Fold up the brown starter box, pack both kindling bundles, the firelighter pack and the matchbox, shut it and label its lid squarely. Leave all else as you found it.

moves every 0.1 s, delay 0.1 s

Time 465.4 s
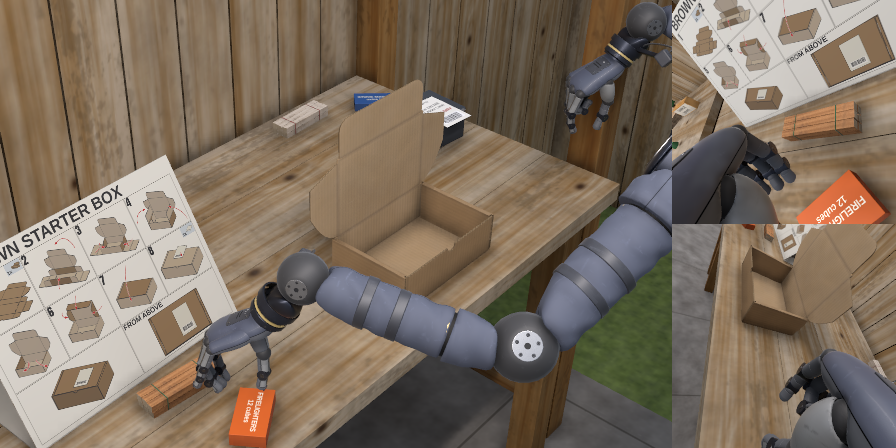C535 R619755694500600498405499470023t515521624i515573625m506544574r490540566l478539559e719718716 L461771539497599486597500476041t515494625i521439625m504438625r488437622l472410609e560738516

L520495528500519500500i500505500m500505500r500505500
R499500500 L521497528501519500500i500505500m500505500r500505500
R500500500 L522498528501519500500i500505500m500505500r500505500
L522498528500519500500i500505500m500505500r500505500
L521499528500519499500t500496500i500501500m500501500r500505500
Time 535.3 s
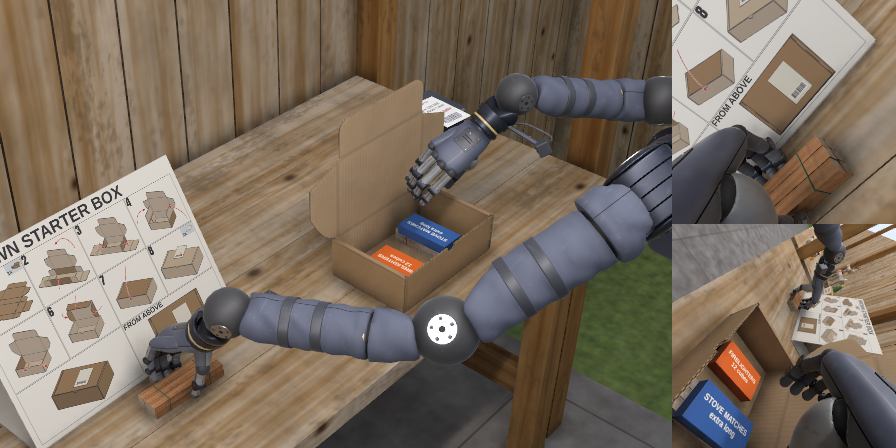C535 R545762648463590521433490426068t515505625i521589625m504588626r487589622l473589609e650735682 L438791555487598488568500427038t516481625i521428626m504429625r487429622l473432610e535736523

R523491503489513497500 L503458501
R522492503488514496500 L512456504500504500500
R521492503488514496500 L523462507500508500500
R521492502488513496500 L536473511500512500500
R521492503489513497500 L547482514500515499500
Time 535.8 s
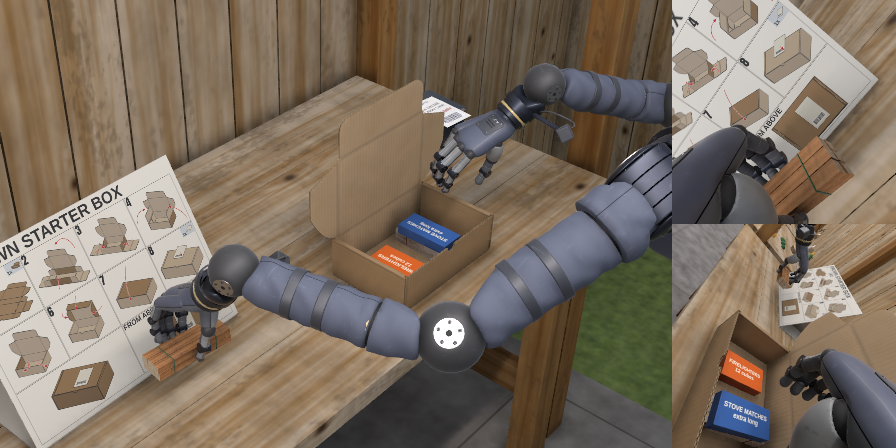C535 R557757649473596509416481449068t515505625i521589625m504588626r487589622l473589609e660739685 L443771557486598488564500423038t516481625i521429626m504429625r487430622l473432610e536733514

R521492504489513497500 L552489516500517499500
R519492503488513496500 L553491517501518500500
R516493504488513496500 L552493519501519499500t499486497m500504499
R513494505489513496500 L550494522500519499500
R511494506489513496500 L547496527500519499500
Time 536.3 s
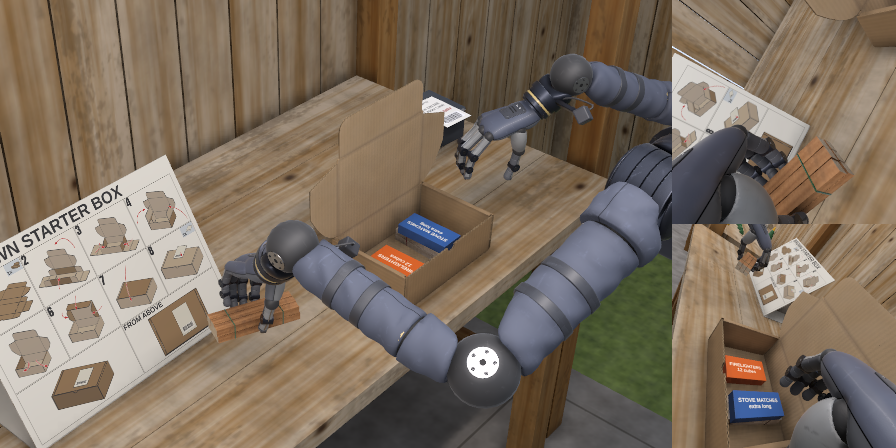C535 R568753650479598493405478476068t515505625i521589625m504588626r487589622l473589609e670742685 L470764566483598493537500407038t516481625i521429626m504429625r487430622l473432610e545733499

R510495507488514496500 L543498531501519499500
R508495507488514497500 L539499535501519499500
R506495507489513497500 L535499538500519500500
R505495507489513496500 L533500540500519500500
R504495507488513496500 L531501540500519499500e491510525
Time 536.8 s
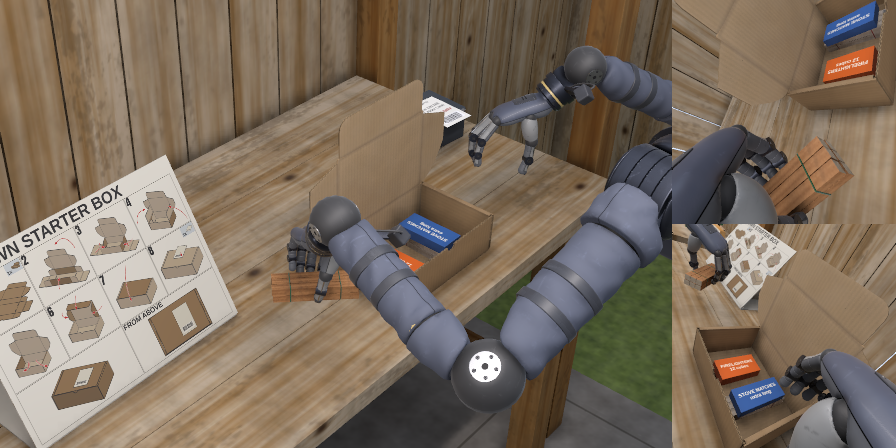C535 R573750653481595477402482506068t515505625i521589625m504588626r487589622l473589609e675744685 L493763584482598499502500400038t516481624i521429626m504429625r487430622l473432610e546735500

R502496508488513497500 L530501541501519499500
R501496509489513497500 L531500541501519500500
R501496508489513496500 L531500541500519500500
R501496508488513496500 L531501541500519500500
R500496508488513497500 L530501541501519500500
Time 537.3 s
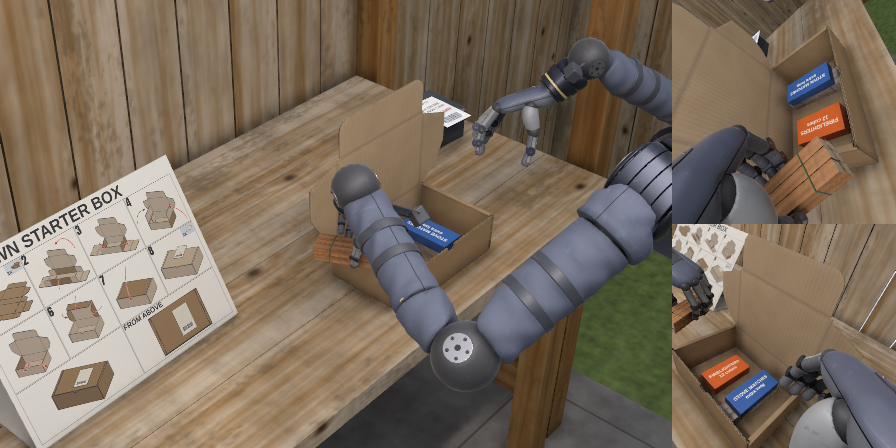C535 R574747656480590461406493533068t515505625i521589625m504588626r487589622l473589609e676745684 L510764606483598505466499406038t516481624i521429626m504429625r487430622l473432610e541740516

R499496508489513497500 L530501541501519500500
R499496508489514497500 L531500541500519499500
R500497508489513497500 L529500537500518500500
R500498505493507498500 L518500523501511500500
R500499501498502499500 Lt498486497r501502499
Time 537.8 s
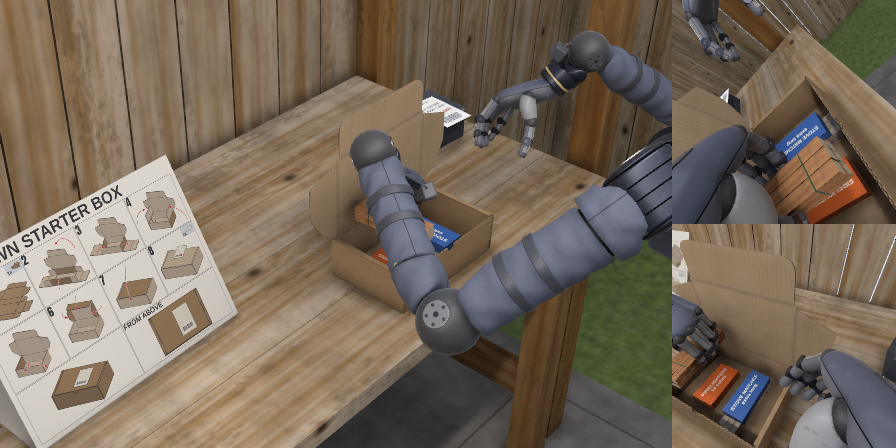C535 R573745661473581448418509556068t515505625i521589625m504588626r487589622l473589609e675747682 L526765628486599511435499424038t516481624i521429626m504429625r487429622l473432610e538744538

L500499499
hold
hold
hold
R501500501
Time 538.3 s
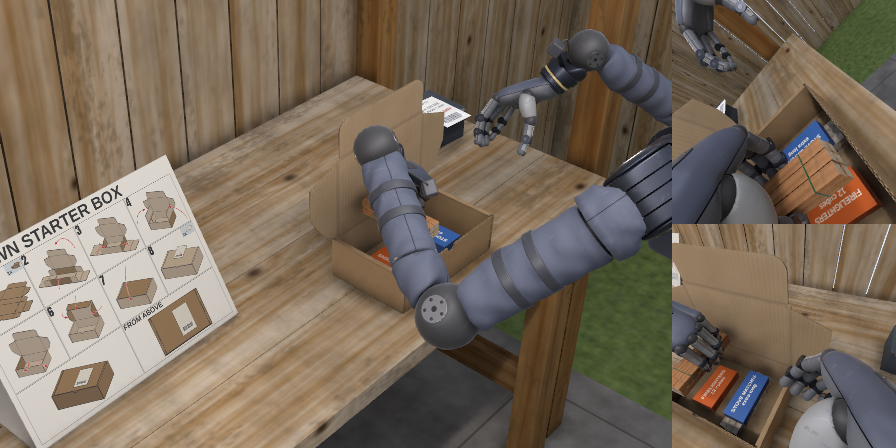C535 R573745661473580447419510557068t515505625i521589625m504588626r487589622l473589609e675747682 L528764630487598512433500426038t514481624i521429626m504429625r488429621l473432610e538744540

R501500501
hold
L500500500
Lt500486498r500502500
hold
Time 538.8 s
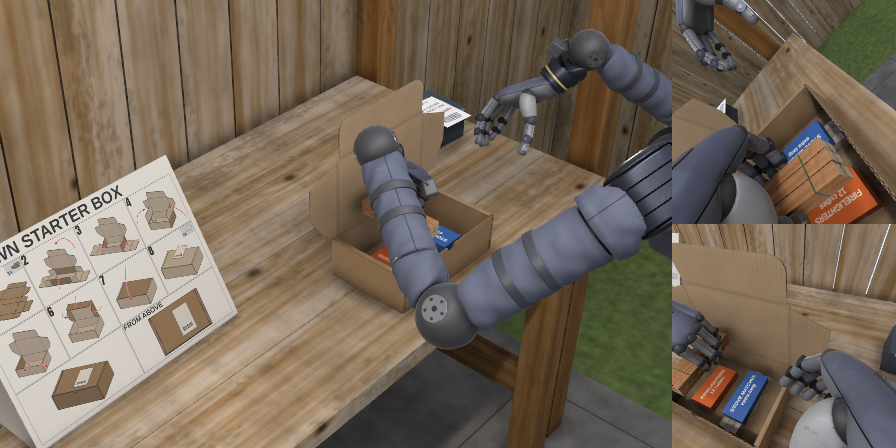C535 R573745661473580447419510557068t515505625i521589625m504588626r487589622l473589609e675747682 L528765630487598512433500426038t514481624i521429626m504429625r488429621l473432610e538744540

R500500502497503499500 L499505500
R500498505493509498500 L496516499
R500496507490512497500 L496525499
R500496508488513496500 L498530499
R499497508488513496500 L499530500
